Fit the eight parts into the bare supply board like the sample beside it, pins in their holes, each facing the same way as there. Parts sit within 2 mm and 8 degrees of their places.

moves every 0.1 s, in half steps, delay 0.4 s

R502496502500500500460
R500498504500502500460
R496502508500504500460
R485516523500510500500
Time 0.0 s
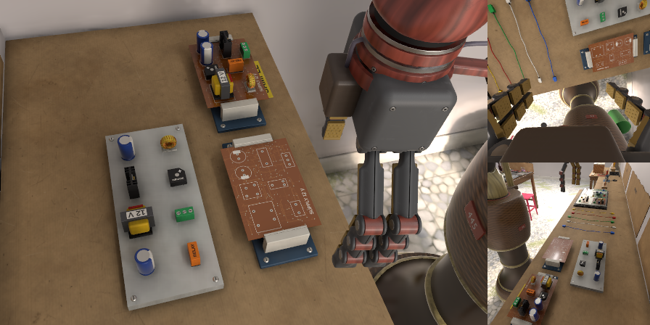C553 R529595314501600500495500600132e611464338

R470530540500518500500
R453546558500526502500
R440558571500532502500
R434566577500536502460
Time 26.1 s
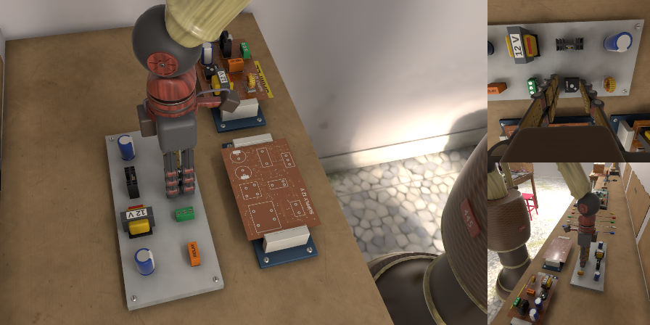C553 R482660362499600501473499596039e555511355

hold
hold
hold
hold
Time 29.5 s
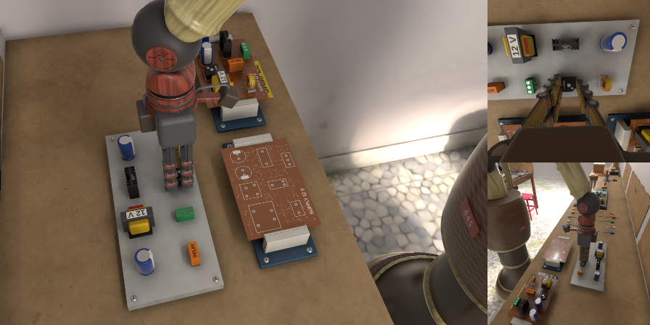C553 R482660363499600501473499596027e555511356

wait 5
R511486477
hold
hold
hold
R511484477
hold
hold
hold
hold
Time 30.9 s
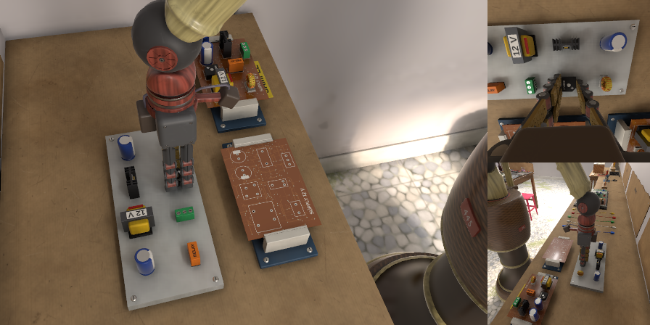C553 R482660363499600501473499596027e555510356

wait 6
R509488478
R509488480
hold
R509490482
hold
hold
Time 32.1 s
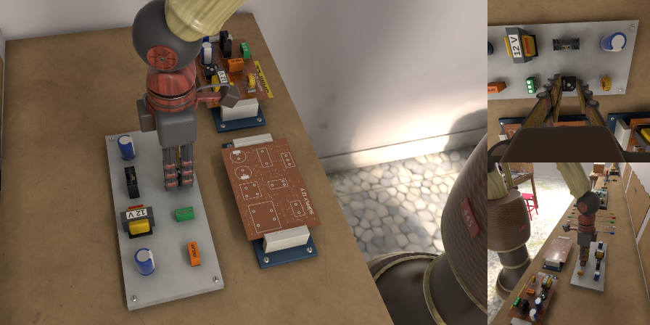C553 R482659363499600501473499596027e555510356

R509490482
hold
hold
hold
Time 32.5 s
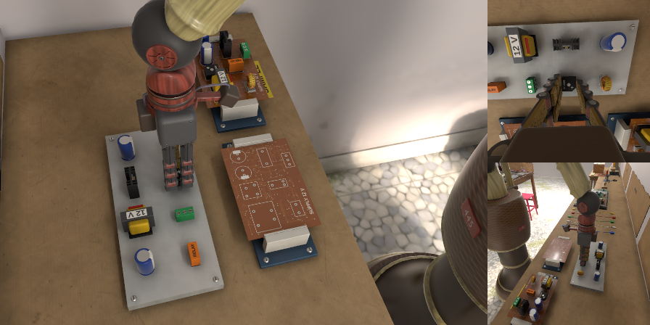C553 R482659363499600501473499596027e555510356

hold
hold
hold
hold
hold
hold
hold
hold
R509490482
hold
R509488482
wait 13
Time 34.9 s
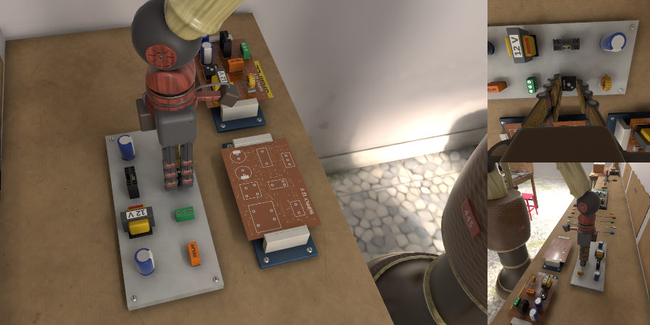C553 R482659363499600501473499596027e555510356

hold
hold
hold
hold
hold
hold
hold
hold
hold
hold
hold
R509490482
hold
hold
hold
hold
hold
hold
R509488482
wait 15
R509492488
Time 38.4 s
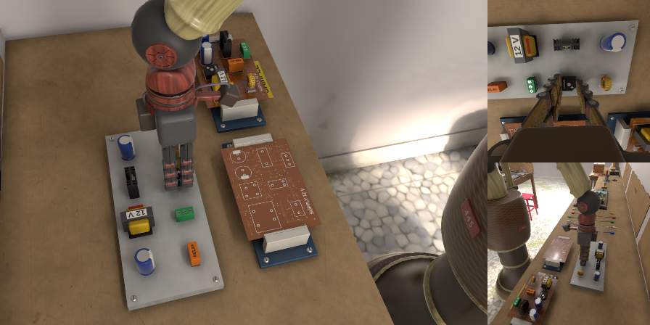C553 R482659363499600501473499596027e555510356

R506494492
R506496496
R504496496498500498510
R504498496498500498509
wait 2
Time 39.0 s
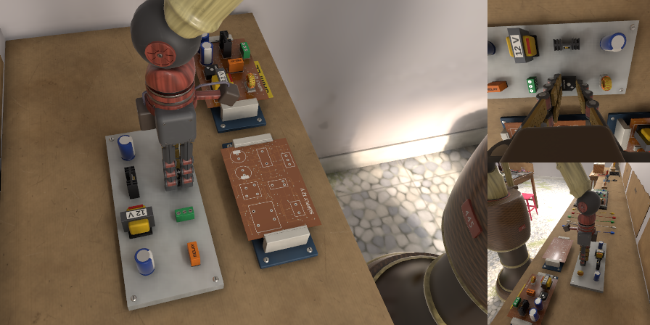C553 R482659363500600500473500596027e555510356

hold
R506502494
hold
hold
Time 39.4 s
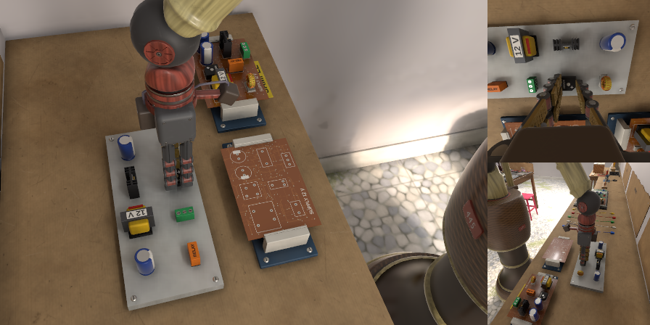C553 R482658364500600500473500596024e555511357

hold
R502500500
R502504498
R502506498
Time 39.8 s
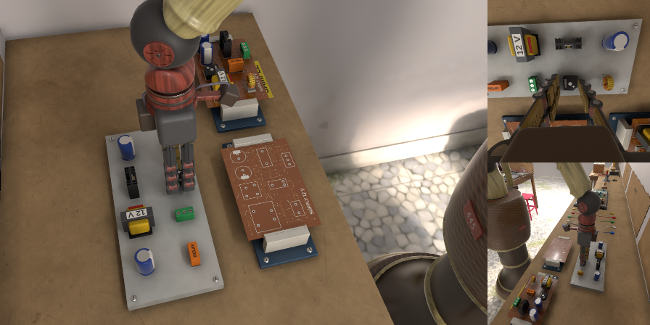C553 R482659363501600499473501596036e554511357

R502504500
R502500500
hold
R502496500500500502476
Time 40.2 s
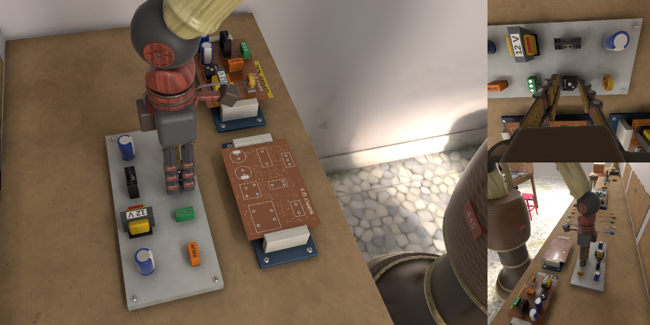C553 R482660363501600499473501596036e554512357

R502496500
hold
hold
hold
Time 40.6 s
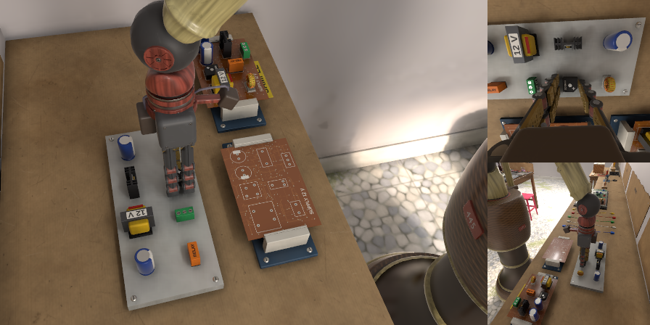C553 R482661363501600499473501596036e554512357

hold
hold
hold
hold
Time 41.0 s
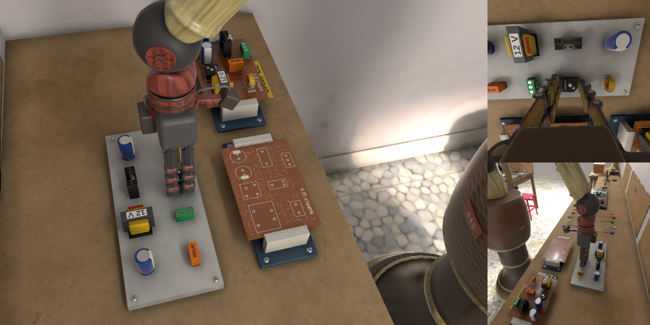C553 R482661363500600499473501596034e554512357

hold
R505494490
R507494486
R507492482
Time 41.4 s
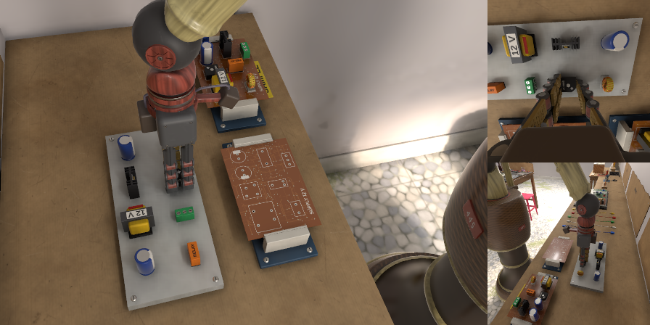C553 R482661363500600499473501596028e554512357

R509490478
R509490478
hold
hold
hold
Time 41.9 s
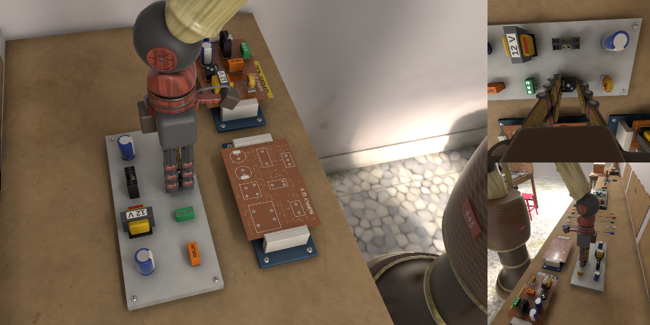C553 R482661363499600500473500596028e554512357

hold
R509490478
R509490476
hold
R509490474
hold
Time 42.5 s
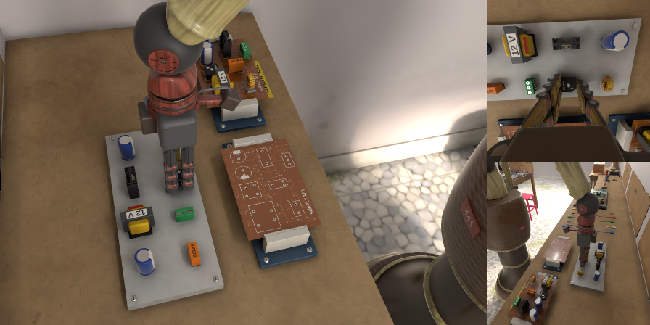C553 R482661363499600501474499596028e555511356

hold
hold
hold
hold
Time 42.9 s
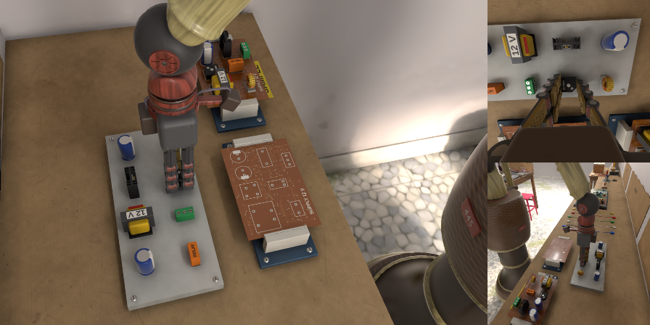C553 R482661363499600501474498596028e555511356

hold
hold
hold
hold
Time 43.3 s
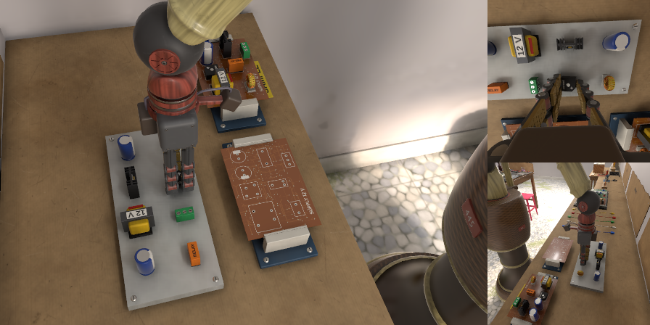C553 R482659362498600502474498596029e555510355

hold
hold
hold
hold
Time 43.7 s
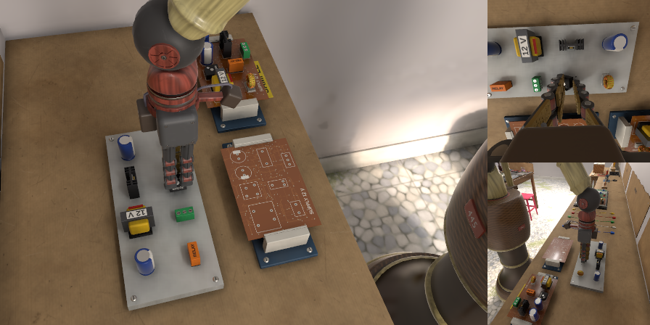C553 R482657361498600501473499596016e555510355

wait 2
R508512492496500498510
R508506496496500498518
R508502498
R508496500496498498528
R508490500
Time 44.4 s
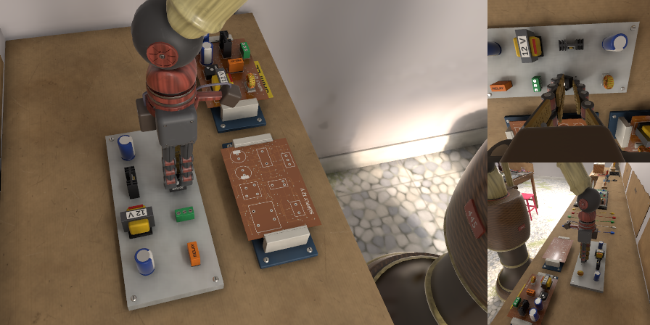C553 R482657361499600501473499596016e555510355

R504484504
R504480504
R502480502
R502484500
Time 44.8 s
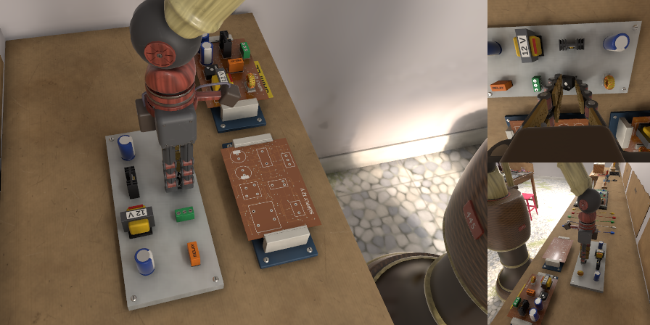C553 R482657361500600499473501596028e555510356

R502486500
hold
hold
hold
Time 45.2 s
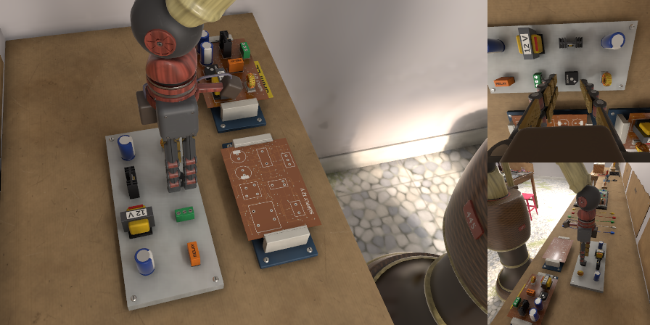C553 R483654362500600499473501596044e556508356

hold
R498508504502502500500
R494520506
R494528506502502502500
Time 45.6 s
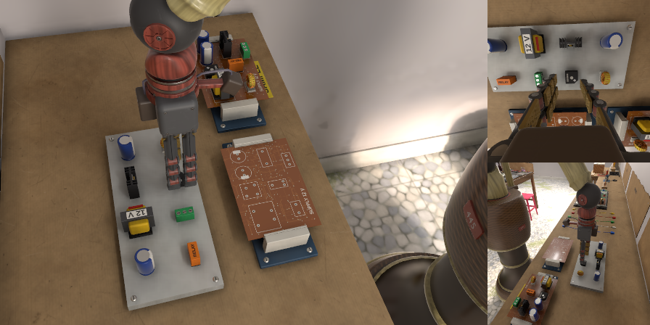C553 R483653362500600499473502596044e557507356

R496528506502502502476
R500520502
R504512500
hold
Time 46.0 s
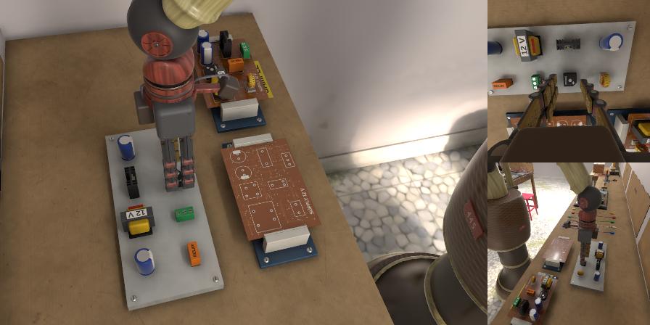C553 R482656363501600499474501596044e555509357

hold
hold
hold
hold
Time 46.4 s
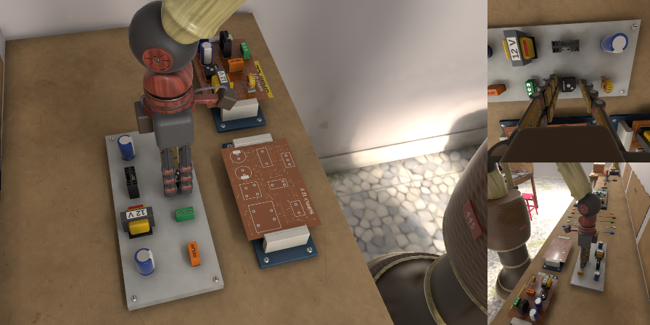C553 R481661363500600500475500597040e554512357

hold
R502486500500500500504
R502474500500498500500
R504454500500494500500
R512442499500488500500
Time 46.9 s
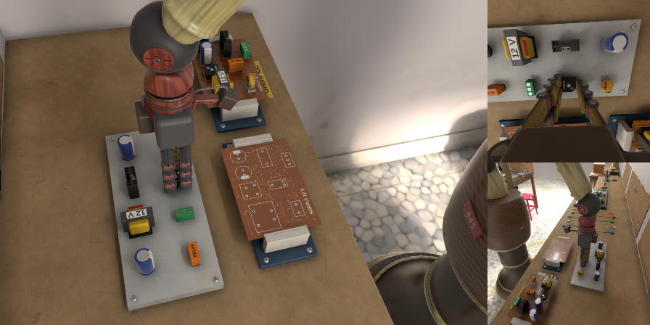C553 R481660363500600500474500597027e554512357

R524452495500470500500
R541476490500448498500
R553494487500428498500
R559498485502416500500
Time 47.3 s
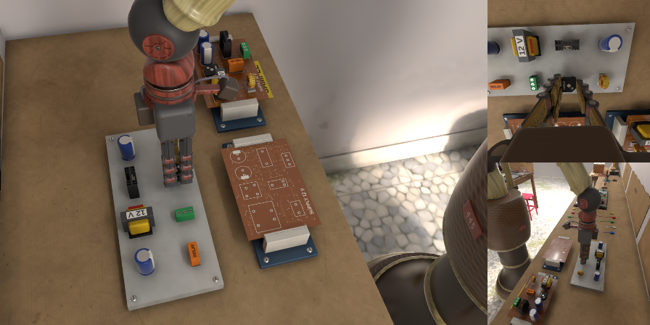C553 R482654363499600500471500596027e555509356

R563498485502410500500
R565496485500408498500
R565496485500406498500
R565498485500410498500
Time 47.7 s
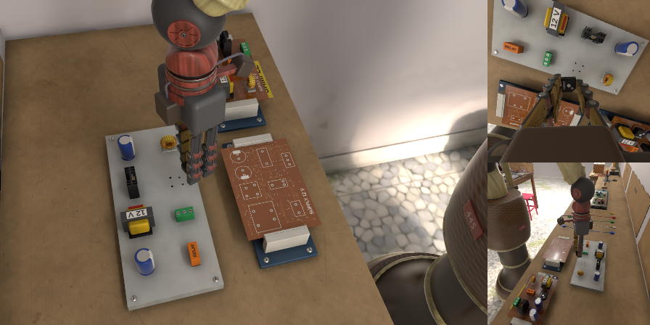C553 R490650361500600500434500575027e561502355

R557500487500422498500
R545500490500436498500
R528504496500458500500
R514506499500480500500
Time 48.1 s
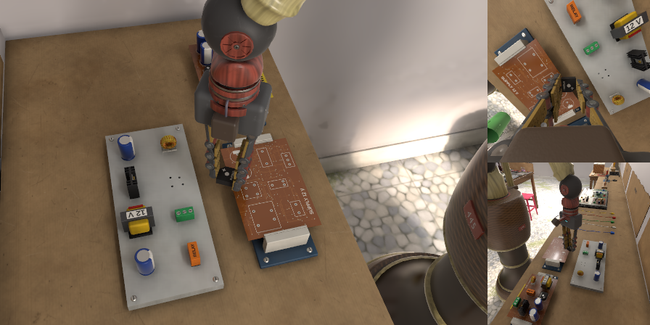C553 R504650358500600500401500516027e567496354

R506506500
R502504500500498500500
hold
hold
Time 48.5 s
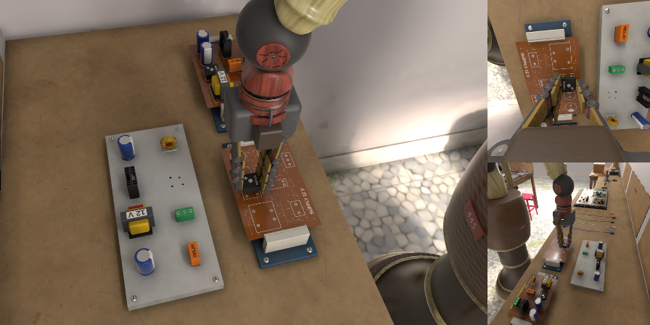C553 R512651356500600500403500476027e571493353

hold
hold
hold
R502496502
hold
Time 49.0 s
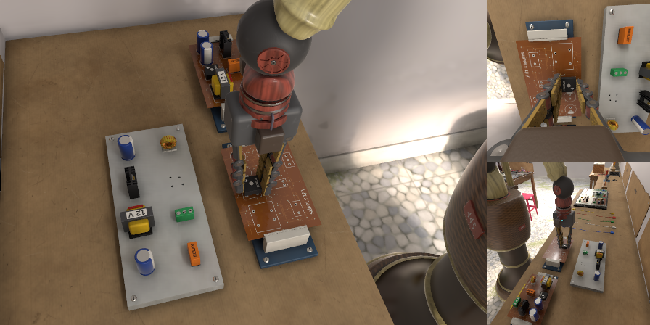C553 R512652356500600500403500474027e571494352

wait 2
R502498502
R502502504
R502504504
R502506502
R502508500
R502508500
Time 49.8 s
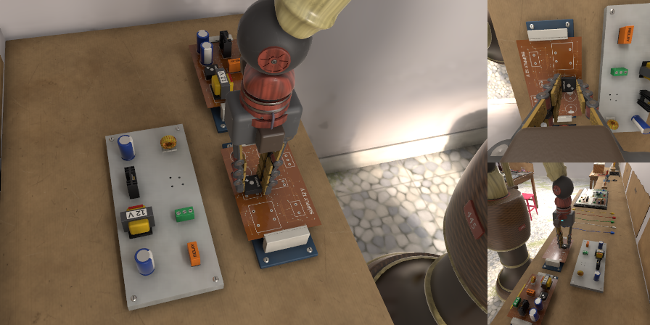C553 R512652356500600500403500474027e571494353

R502506500
R502502502
hold
hold
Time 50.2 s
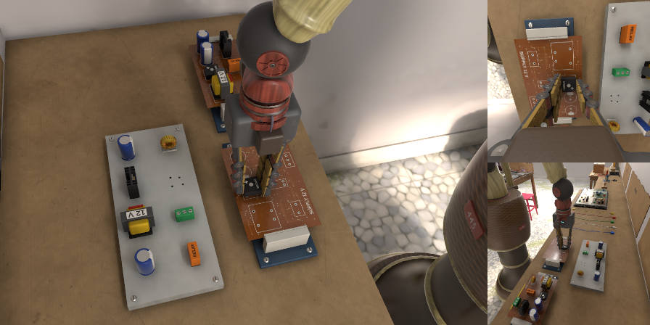C553 R512654356500600500403500474027e570495353

R502498502500500500510
R502498502500500500507
hold
hold
hold
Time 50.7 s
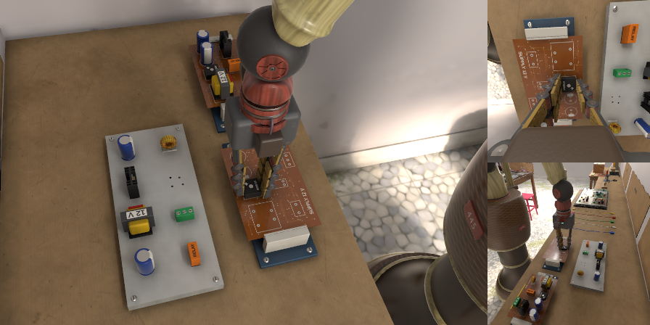C553 R512655356500600500403500474027e569495353

R502496500
R502490500
R502480500
R500470500500502500515
R498466498500504500500
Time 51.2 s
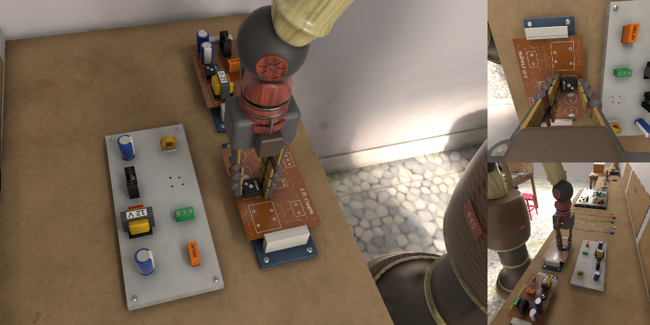C553 R512655356500600500403500474034e569496353

R484472495500516500500
R468486490500534500500
R451496483500552500500
R437496479500566502500
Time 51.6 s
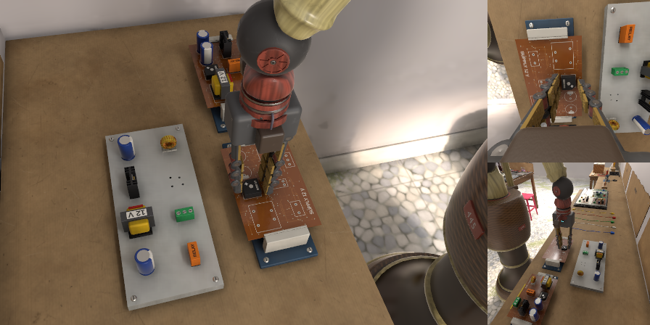C553 R512652356500600500403500475034e571493353

R431496476498572502500
R429496476498574502500
R429496476500576500500
R429494476500578500500
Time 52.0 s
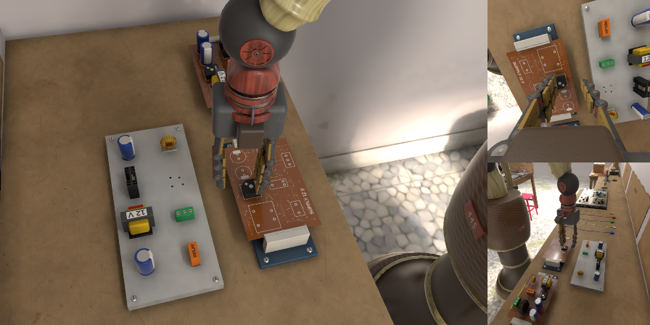C553 R506648354500600501400500498049e569494351

R429494478500576502500
R431496478498576504500
R437498479498570502500
R445496481500558502500
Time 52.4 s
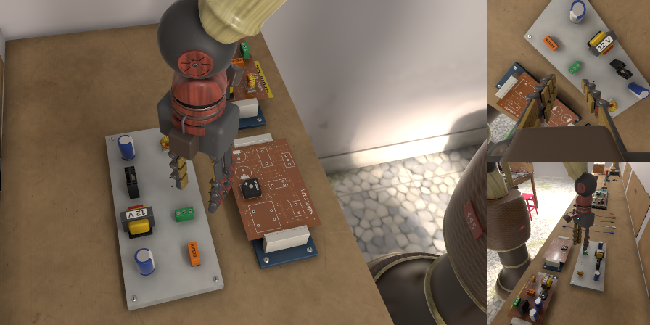C553 R490648348501600501414500551049e562501348

R463498488500542502500
R480504495500524502500
R494506500498510502500
R498504500
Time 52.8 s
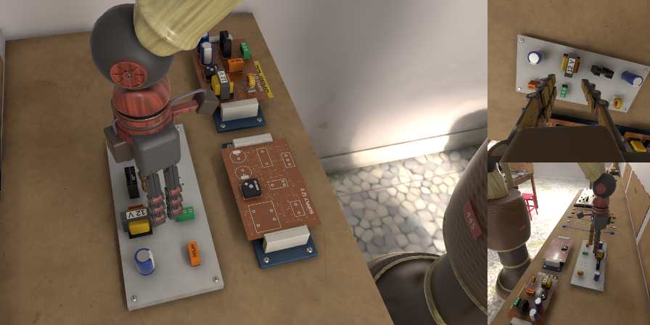C553 R475648343500600500454500589049e555508346

hold
R504500502500500500500
hold
hold
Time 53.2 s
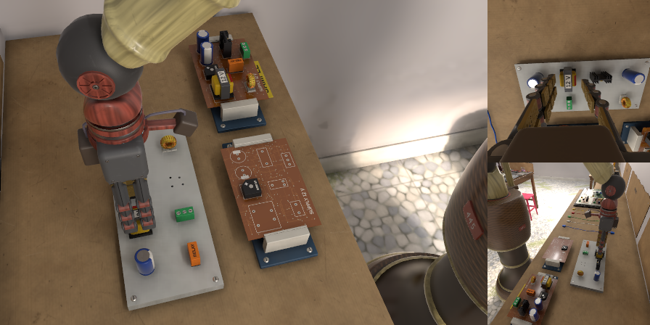C553 R469650341500600500474500597049e552513345

hold
R502506500
R502518500
R502526500
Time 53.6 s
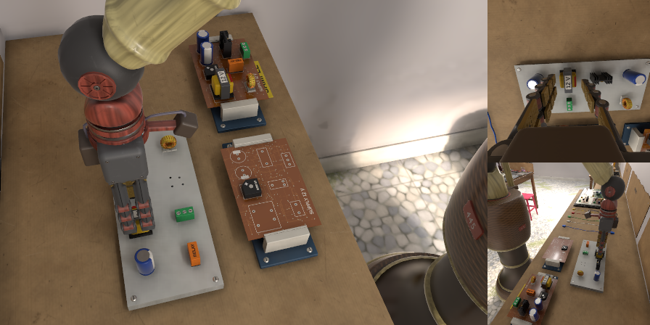C553 R469650341500600500474500597049e552513345

R502526502500500500479
R502518502
R502510502
hold
hold
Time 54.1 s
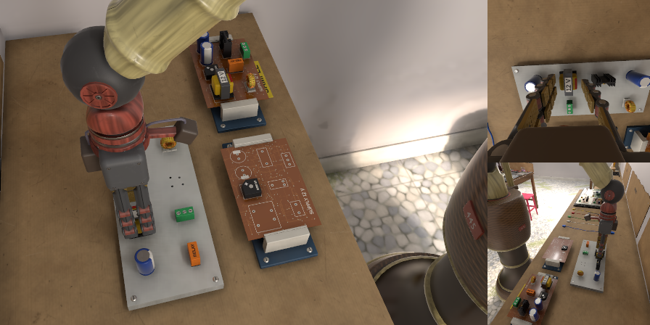C553 R469654341500600500474500597049e550516345

hold
hold
hold
hold
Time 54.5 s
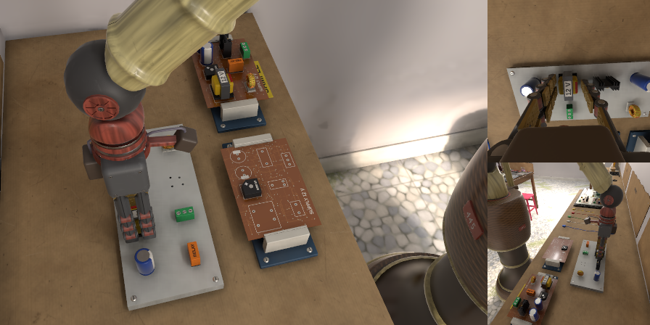C553 R469658341500600500474500597044e549518344

R504486502
R504474502500502500504
R508452502500506500500
R516440501500512500500
R536450502500530502500
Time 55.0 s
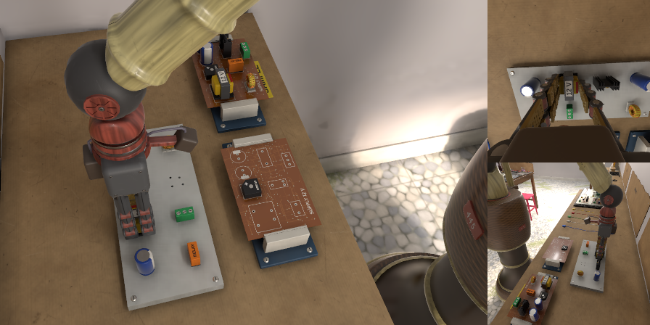C553 R469658341500600500474500597035e549518344

R558474505500552500500
R580492506498572500500
R592494507498584500500
R600496507498590498500
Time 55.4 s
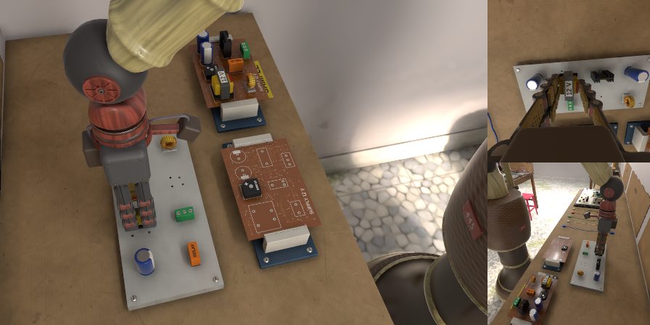C553 R470650341500600500479500598035e553511345

R602496507498592498500
R602498507500594498500
R598498507500590498500
R584498506498578498500
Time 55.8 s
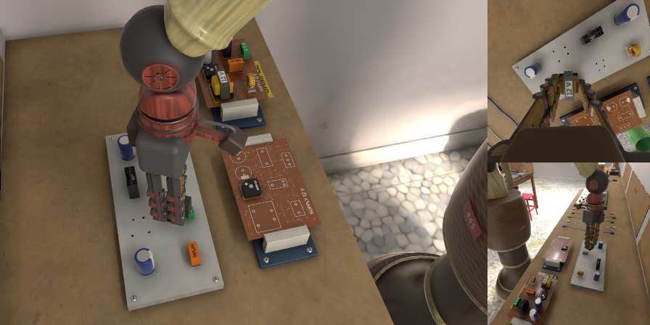C553 R486647342499600500528500596036e562501345

R568498508498564498500
R544502504500542498500
R522506503500520500500
R508506500500508500500
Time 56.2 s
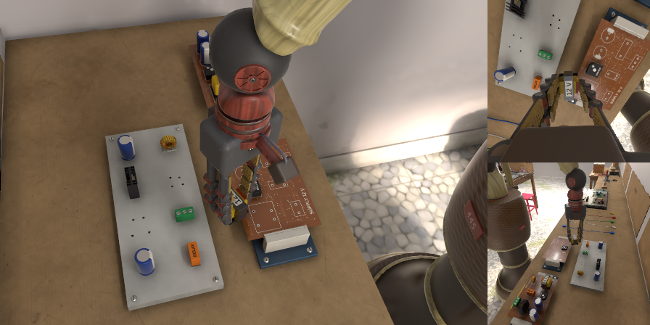C553 R507647343499600501582500557036e572492346

R504502502
R502498502
R502496502
hold
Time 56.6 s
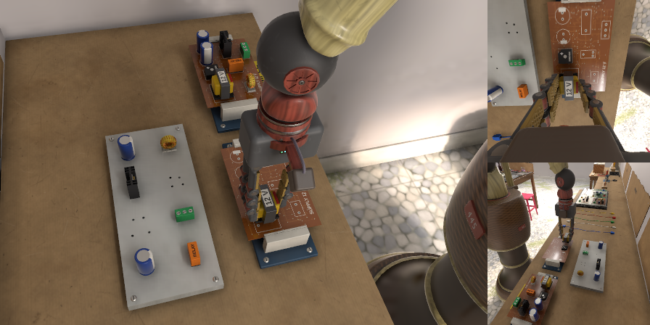C553 R517648344500600500596500527036e576490346

hold
R502496500
R504498500500498500500
R504502500
R504506500
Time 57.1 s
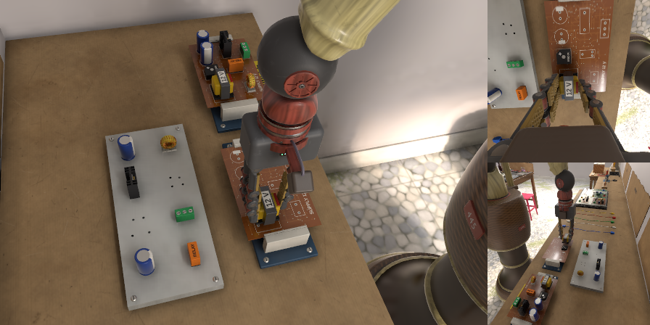C553 R518649344500600500597500525036e575490346

R502506502
R500506502
hold
R502500502
hold
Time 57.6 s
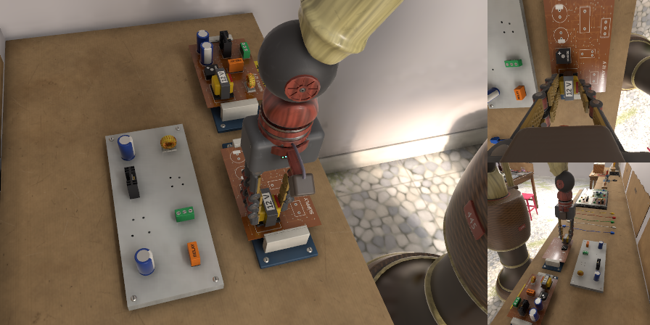C553 R518650344500600501596500526036e575491346

hold
R502496502
hold
hold
hold
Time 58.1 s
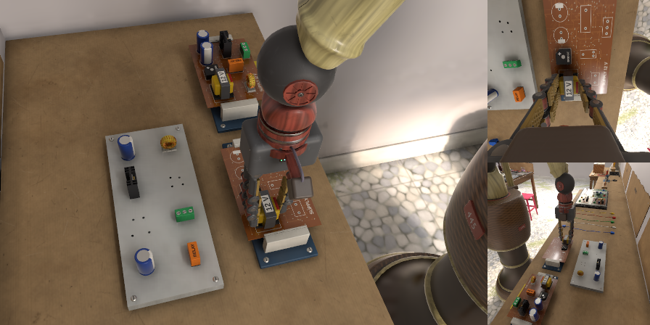C553 R518651344500600500596500526036e574492346

R502496500500500500510
R502496500500500500507
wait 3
R502498502
R502494502
R502484502
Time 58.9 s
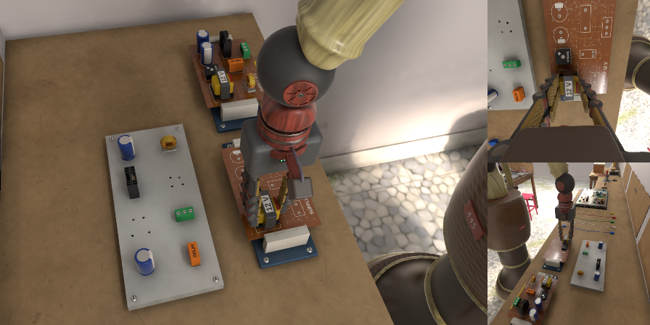C553 R518651344500600501596500526037e574492346

R502470502
R502454502
R494450496
R477466487
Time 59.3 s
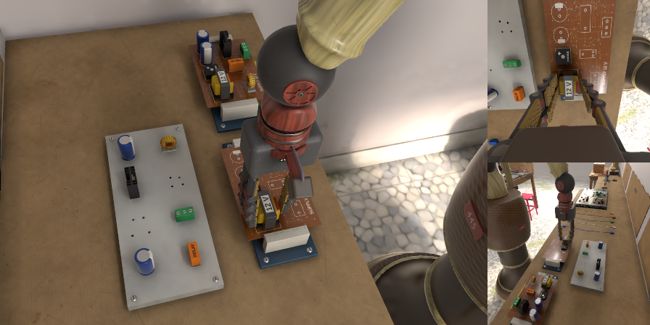C553 R518651344500600501596500526043e574492346

R451486473500500500484
R422496456
R409500447
R411506449
